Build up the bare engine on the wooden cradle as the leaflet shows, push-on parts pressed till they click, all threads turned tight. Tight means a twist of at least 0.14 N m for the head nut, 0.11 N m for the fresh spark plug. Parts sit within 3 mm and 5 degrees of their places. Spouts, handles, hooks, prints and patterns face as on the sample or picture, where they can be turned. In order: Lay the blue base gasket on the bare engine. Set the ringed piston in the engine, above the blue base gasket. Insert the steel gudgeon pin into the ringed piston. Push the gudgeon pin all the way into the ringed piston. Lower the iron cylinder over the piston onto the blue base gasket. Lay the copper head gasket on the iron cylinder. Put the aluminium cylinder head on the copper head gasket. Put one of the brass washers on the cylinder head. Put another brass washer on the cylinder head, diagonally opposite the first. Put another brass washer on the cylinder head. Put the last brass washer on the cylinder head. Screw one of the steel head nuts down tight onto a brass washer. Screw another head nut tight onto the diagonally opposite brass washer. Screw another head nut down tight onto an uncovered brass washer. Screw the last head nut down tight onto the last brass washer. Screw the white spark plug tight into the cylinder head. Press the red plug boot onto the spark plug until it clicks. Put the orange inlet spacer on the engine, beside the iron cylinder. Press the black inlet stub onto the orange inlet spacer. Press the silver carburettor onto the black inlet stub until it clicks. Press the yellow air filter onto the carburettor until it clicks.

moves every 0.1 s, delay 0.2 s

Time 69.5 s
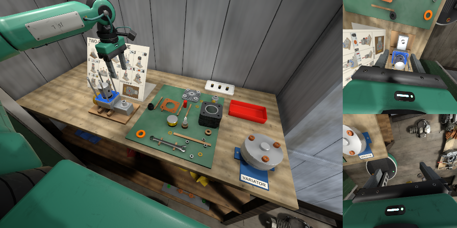C547 R632576269500600499593500463110e658544183 L448577382501600500466500406062e377532323 E522546

L553509489500499499509
L553510490
L552511490500499500509e539490521
L552511489e542491520
L552512489501499499510e543493519
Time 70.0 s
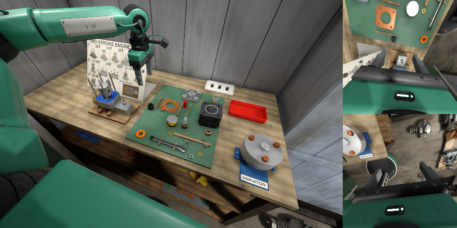C547 R632576269500600499593500463110e658544183 L479582377501600500468500405084e397524337 E522546

L552513490501499499500
L551514490500499499509
L551514490500499500500
L551515490500499500507e549501513
L551516490501499499500e550501510
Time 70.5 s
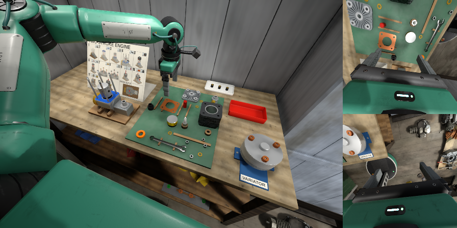C547 R632576269500600499593500463110e657544183 L503588372501600500470500405103e415522344 E522546

L550517490501499499500
L549518490500499499500
L548520490500499499500
L544522491500499500500
L539523492501499500500
